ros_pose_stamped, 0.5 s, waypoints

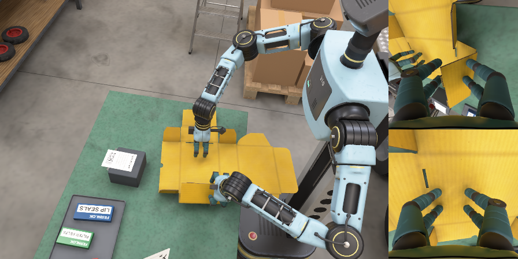R 471 23 21, 0 12 -99, -6 99 12, 40, tips 19 -28 131, 19 28 131, -19 28 131, -19 -29 131. L 408 246 103, 18 -42 -89, 2 90 -43, 42, tips 19 31 131, 19 -28 131, -19 -28 131, -19 27 131. Base. Camera 511 811 1135, -1 -62 -78, -100 -6 6
right_pose: {position: {x: 0.4711, y: 0.0231, z: 0.0214}, orientation: {x: -0.030, y: 0.998, z: 0.062, w: 0.000}}
right_gripper: {position: 0.0402}
right_thumb: {thumb_x: 0.0187, thumb_y: -0.0282, thumb_z: 0.1312}
right_index: {index_x: 0.0186, index_y: 0.0282, index_z: 0.1311}
right_middle: {middle_x: -0.0186, middle_y: 0.0282, middle_z: 0.1311}
right_ring: {ring_x: -0.0186, ring_y: -0.0288, ring_z: 0.1313}
left_pose: {position: {x: 0.4078, y: 0.2461, z: 0.1026}, orientation: {x: -0.011, y: 0.972, z: -0.218, w: 0.089}}
left_gripper: {position: 0.0424}
left_thumb: {thumb_x: 0.0187, thumb_y: 0.0306, thumb_z: 0.1314}
left_index: {index_x: 0.0186, index_y: -0.0280, index_z: 0.1314}
left_middle: {middle_x: -0.0186, middle_y: -0.0279, middle_z: 0.1314}
left_ring: {ring_x: -0.0186, ring_y: 0.0267, ring_z: 0.1305}
base: {forward: 0.0000, left: 0.0000, turn_left: 0.000}

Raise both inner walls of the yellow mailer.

right_pose: {position: {x: 0.4703, y: 0.0223, z: 0.0155}, orientation: {x: -0.029, y: 0.997, z: 0.069, w: -0.002}}
right_gripper: {position: 0.0410}
right_thumb: {thumb_x: 0.0193, thumb_y: -0.0292, thumb_z: 0.1317}
right_index: {index_x: 0.0186, index_y: 0.0284, index_z: 0.1311}
right_middle: {middle_x: -0.0186, middle_y: 0.0284, middle_z: 0.1311}
right_ring: {ring_x: -0.0186, ring_y: -0.0267, ring_z: 0.1313}
left_pose: {position: {x: 0.4131, y: 0.1607, z: 0.1256}, orientation: {x: -0.004, y: 0.951, z: -0.295, w: 0.089}}
left_gripper: {position: 0.0273}
left_thumb: {thumb_x: 0.0187, thumb_y: 0.0256, thumb_z: 0.1301}
left_index: {index_x: 0.0186, index_y: -0.0281, index_z: 0.1314}
left_middle: {middle_x: -0.0186, middle_y: -0.0281, middle_z: 0.1314}
left_ring: {ring_x: -0.0186, ring_y: 0.0277, ring_z: 0.1315}
